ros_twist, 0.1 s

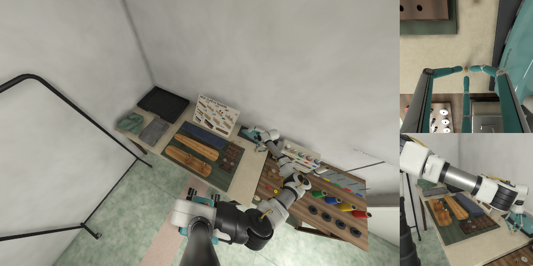R 618 -395 845, 0 0 -100, 68 -73 0, 23, tips 0 -18 200, 16 9 200, -16 9 200. Base. Camera 42 5 1992, 48 12 -87, 23 -97 -1

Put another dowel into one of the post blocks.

twist: {linear: {x: -0.007, y: -0.012, z: -0.030}, angular: {x: 0.00, y: 0.00, z: 0.00}}
gripper: {position: 0.011}
thumb: {thumb_x: 0.000, thumb_y: 0.050, thumb_z: -0.010}
index: {index_x: -0.050, index_y: -0.040, index_z: -0.020}
middle: {middle_x: 0.050, middle_y: -0.030, middle_z: -0.020}
cmd_vel: {linear: {x: 0.000, y: 0.000}, angular: {z: 0.00}}
